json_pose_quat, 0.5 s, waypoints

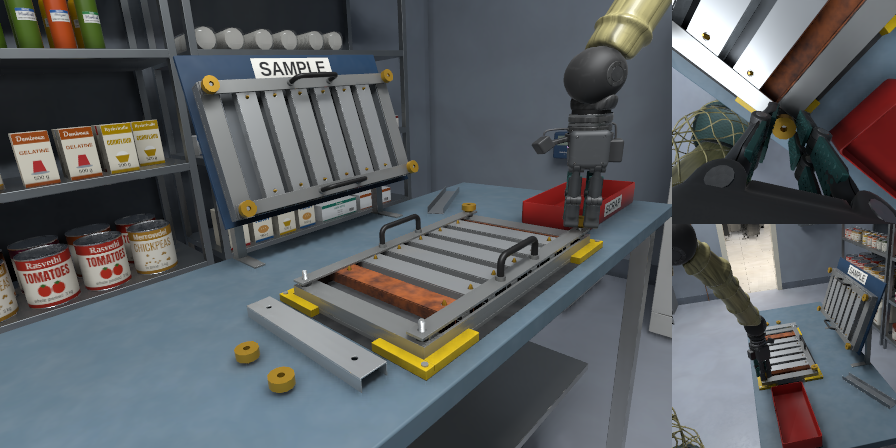R 557 -322 64, 1 0 -100, 5 -100 0, 25. Base. Camera 577 499 295, 48 -83 -29, -87 -48 -8
{"arm": {"position": [0.557, -0.322, 0.064], "rotation": [0.001, 1.000, 0.027, 0.005], "gripper": 0.025}, "base": [0.000, 0.000, 0.000]}

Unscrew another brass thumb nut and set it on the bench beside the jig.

{"arm": {"position": [0.556, -0.322, 0.069], "rotation": [0.001, 0.900, 0.435, 0.005], "gripper": 0.019}}
